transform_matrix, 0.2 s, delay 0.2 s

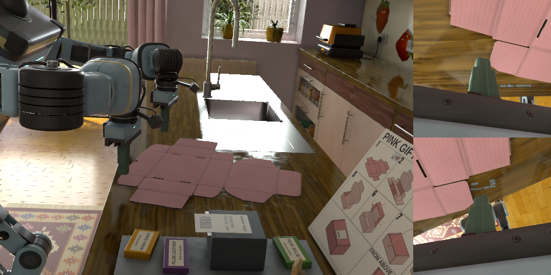R 420 -150 846, 0 0 -100, -24 -97 0, 0. L 502 191 844, -1 -1 -100, -24 -97 1, 0. Base. Camera 542 -1144 1270, 6 95 -32, 100 -5 7
right matrix: 0.970 -0.242 0.004 0.420 -0.242 -0.970 0.002 -0.150 0.003 -0.002 -1.000 0.846; gripper: 0.000
left matrix: 0.971 -0.240 -0.007 0.502 -0.240 -0.971 -0.007 0.191 -0.005 0.009 -1.000 0.844; gripper: 0.000
base: 0.000 0.000 0.000

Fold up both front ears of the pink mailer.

right matrix: 0.970 -0.242 0.005 0.424 -0.242 -0.970 0.002 -0.148 0.004 -0.003 -1.000 0.804
left matrix: 0.969 -0.248 0.001 0.507 -0.248 -0.969 -0.010 0.191 0.004 0.009 -1.000 0.808
